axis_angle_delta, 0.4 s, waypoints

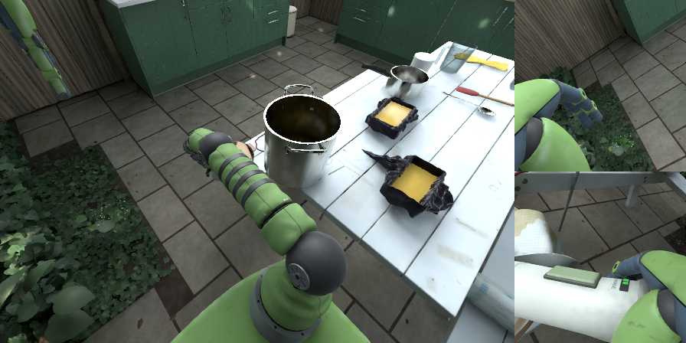R 703 -365 141, 15 3 -99, -86 -49 -15, 91, tips 15 -12 144, 23 94 143, 6 94 144. L 520 -33 897, 0 0 -100, -100 0 0, 118, tips 15 27 141, 23 -110 144, 6 -110 144. Camera 31 -51 1089, 47 -41 -78, -66 -75 0

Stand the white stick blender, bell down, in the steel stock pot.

right position: 0.0 0.0 0.0; gripper: 8.0; thumb: 0.0 0.3 -0.1; index: 0.0 -1.0 0.0; middle: 0.0 -0.8 0.0
left position: 0.0 0.0 0.0; rotation: -0.60 -0.76 -0.23 0.1
